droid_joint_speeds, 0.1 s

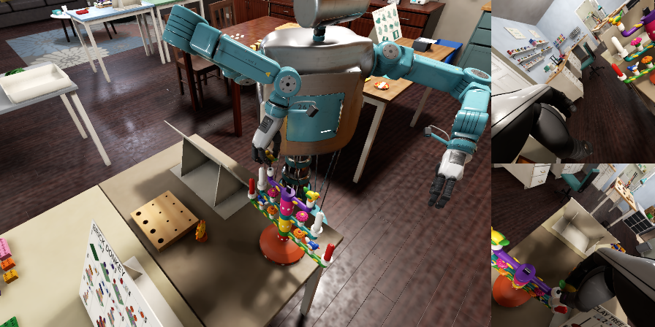R joints -37 144 53 130 102 -82 137, 370 -200 1111, -14 19 -97, 51 -83 -23, 14, tips 15 31 125, 21 59 126, 5 61 125. L joints 55 70 -55 117 69 -41 11, 499 249 1032, 22 -16 -96, -79 55 -27, 59, tips 15 -10 124, 22 -84 125, 4 -84 125. Torso joints 352. Base. Camera 959 -301 1628, -74 4 -67, 8 100 -3

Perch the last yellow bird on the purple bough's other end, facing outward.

[-0.28, -0.15, 0.18, -0.11, 0.01, -0.13, 0.03, 1.00, 0.000, 0.000, 0.000, 0.000, 0.000, 0.000, 0.000, 0.000, 0.000, 0.00, -0.01, 0.00, 0.00, -0.01, -0.01, 0.01, 0.38, 0.000, 0.000, 0.000, 0.000, 0.000, 0.000, 0.000, 0.000, 0.000, 0.000, 0.000, 0.000, 0.00]
